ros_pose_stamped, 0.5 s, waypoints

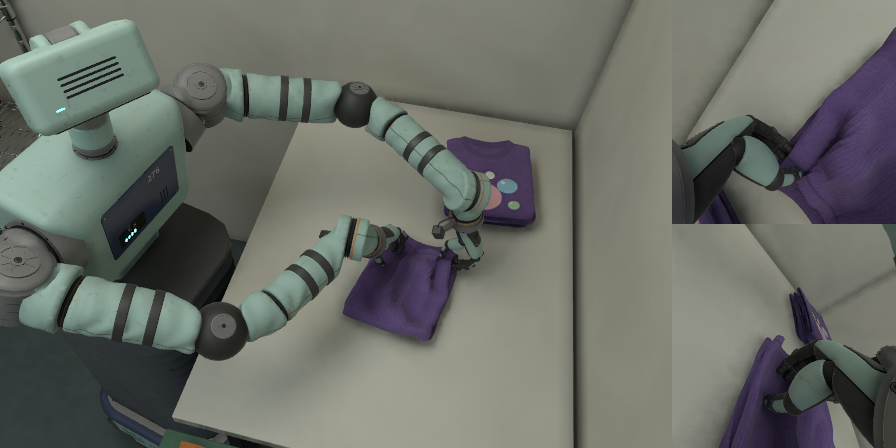R 491 245 23, 17 6 -98, 28 96 10, 30, tips 13 18 105, 18 60 105, 4 60 105. L 610 290 28, -46 -2 -89, -89 -3 46, 20, tips 13 -23 104, 18 -54 105, 3 -55 105. Base. Camera 695 -429 1018, -27 55 -79, 90 44 0
right_pose: {position: {x: 0.4905, y: 0.2455, z: 0.0234}, orientation: {x: 0.143, y: 0.986, z: 0.040, w: 0.078}}
right_gripper: {position: 0.0298}
right_thumb: {thumb_x: 0.0126, thumb_y: 0.0181, thumb_z: 0.1048}
right_index: {index_x: 0.0177, index_y: 0.0605, index_z: 0.1054}
right_middle: {middle_x: 0.0035, middle_y: 0.0605, middle_z: 0.1050}
left_pose: {position: {x: 0.6103, y: 0.2900, z: 0.0278}, orientation: {x: 0.700, y: -0.674, z: -0.162, w: 0.170}}
left_gripper: {position: 0.0196}
left_thumb: {thumb_x: 0.0126, thumb_y: -0.0226, thumb_z: 0.1040}
left_index: {index_x: 0.0178, index_y: -0.0541, index_z: 0.1051}
left_middle: {middle_x: 0.0034, middle_y: -0.0554, middle_z: 0.1048}
base: {forward: 0.0000, left: 0.0000, turn_left: 0.000}

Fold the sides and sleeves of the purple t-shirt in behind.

right_pose: {position: {x: 0.4910, y: 0.2450, z: 0.0220}, orientation: {x: 0.141, y: 0.986, z: 0.044, w: 0.082}}
right_gripper: {position: 0.0316}
right_thumb: {thumb_x: 0.0126, thumb_y: 0.0179, thumb_z: 0.1042}
right_index: {index_x: 0.0178, index_y: 0.0607, index_z: 0.1054}
left_pose: {position: {x: 0.6070, y: 0.2905, z: 0.0276}, orientation: {x: 0.696, y: -0.673, z: -0.172, w: 0.179}}
left_gripper: {position: 0.0086}
left_thumb: {thumb_x: 0.0136, thumb_y: -0.0288, thumb_z: 0.1030}
left_index: {index_x: 0.0178, index_y: -0.0499, index_z: 0.1041}
left_middle: {middle_x: 0.0034, middle_y: -0.0529, middle_z: 0.1048}
